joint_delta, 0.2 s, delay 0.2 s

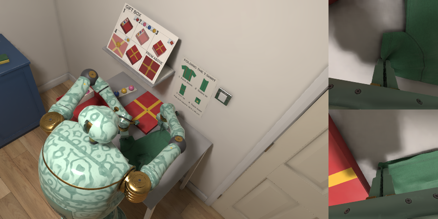R joints 94 9 -100 55 117 -91 89, 618 -77 794, 0 1 -100, -27 -96 -1, 3. L joints 113 18 -125 116 -113 67 -146, 398 74 794, 0 0 -100, -69 -73 1, 3. Torso joints 241. Base. Camera -244 -407 2097, 59 24 -77, 55 -82 16

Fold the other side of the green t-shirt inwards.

R503507500509502496504498 L513496512506514517514499 B500500500
